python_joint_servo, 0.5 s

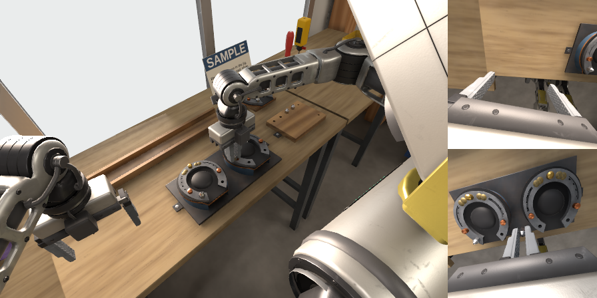R joints 90 14 -90 91 -90 90 -110, 429 1 102, 0 0 -100, 12 -99 0, 13. L joints 98 78 -85 117 -83 100 -142, 361 343 167, 0 0 -100, -3 -100 0, 110. Torso joints 405. Base. Camera 62 246 582, 60 -35 -72, -56 -83 -6
right.servo_j([1.574, 0.243, -1.569, 1.584, -1.569, 1.578, -1.916])
right.gripper.move(0.013)
left.servo_j([1.710, 1.357, -1.491, 2.039, -1.443, 1.754, -2.479])
left.gripper.move(0.110)
torso.move(0.405)
base.move(0.000, 0.000, 0.000)

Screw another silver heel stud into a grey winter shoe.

right.servo_j([1.572, 0.077, -1.567, 1.513, -1.571, 1.575, -1.821])
right.gripper.move(0.000)
